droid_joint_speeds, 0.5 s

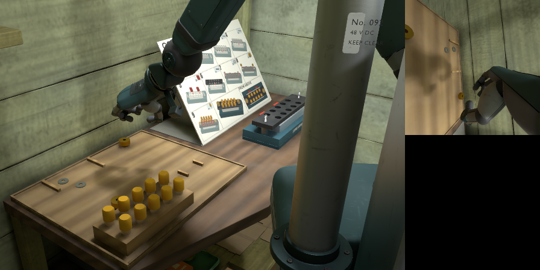R joints -55 32 111 -11 -46, 419 483 128, 53 0 -85, 0 100 0, 18, tips 17 24 106, 17 70 107, 6 43 74. Torso joints 624. Base. Camera -421 262 515, 89 8 -44, 10 -100 1

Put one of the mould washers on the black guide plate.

[-0.12, 0.18, -0.20, 0.11, 0.52, 0.81, 0.000, 0.000, 0.000, 0.000, 0.000, 0.000, 0.000, 0.000, 0.000, 0.000, 0.000, 0.000, 0.000]
